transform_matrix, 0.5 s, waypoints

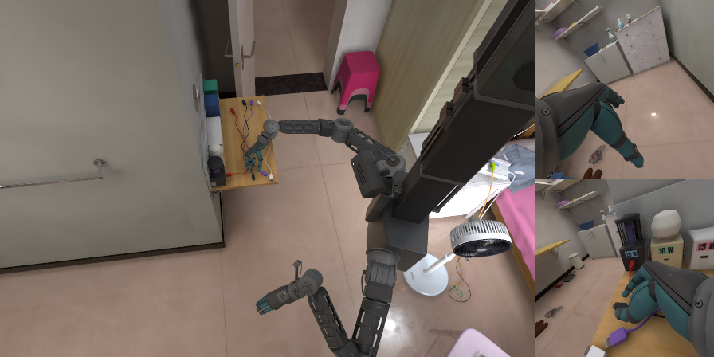R 657 -155 841, -30 68 -67, 92 40 -1, 14, tips 15 26 125, 15 67 126, 7 43 74, -10 40 66. L 415 422 899, 17 -1 -99, -74 -66 -12, 96, tips 15 12 123, 21 -106 124, 4 -106 125, -13 -107 122. Base. Camera 371 719 2357, 12 -48 -87, -96 -27 1
right matrix: -0.264 0.916 -0.303 0.657 0.613 0.402 0.680 -0.155 0.745 -0.006 -0.668 0.841; gripper: 0.014; thumb: 0.015 0.026 0.125; index: 0.015 0.067 0.126; middle: 0.007 0.043 0.074; ring: -0.010 0.040 0.066
left matrix: 0.652 -0.739 0.170 0.415 -0.748 -0.663 -0.012 0.422 0.122 -0.119 -0.985 0.899; gripper: 0.096; thumb: 0.015 0.012 0.123; index: 0.021 -0.106 0.124; middle: 0.004 -0.106 0.125; ring: -0.013 -0.107 0.122
base: 0.000 0.000 0.000

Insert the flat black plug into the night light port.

right matrix: -0.256 0.921 -0.293 0.663 0.617 0.389 0.685 -0.141 0.744 -0.005 -0.668 0.814
